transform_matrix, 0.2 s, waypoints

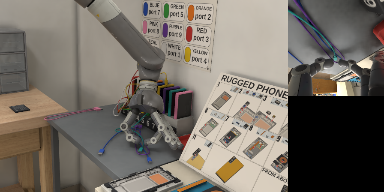R 542 -279 22, -40 -19 -90, 22 -97 11, 12, tips 0 -18 158, 30 119 162, 0 17 160, -30 116 165. Base. Camera -263 -810 473, 80 53 -29, 56 -83 4
matrix: 0.892 0.215 -0.398 0.542 0.151 -0.971 -0.185 -0.279 -0.426 0.105 -0.899 0.022; gripper: 0.012; thumb: 0.000 -0.018 0.158; index: 0.030 0.119 0.162; middle: 0.000 0.017 0.160; ring: -0.030 0.116 0.165
base: 0.000 0.000 0.000

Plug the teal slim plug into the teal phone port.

matrix: 0.890 0.216 -0.401 0.542 0.153 -0.971 -0.184 -0.279 -0.429 0.103 -0.898 0.010; index: 0.030 0.124 0.156; ring: -0.030 0.124 0.158
base: 0.000 0.000 -0.001
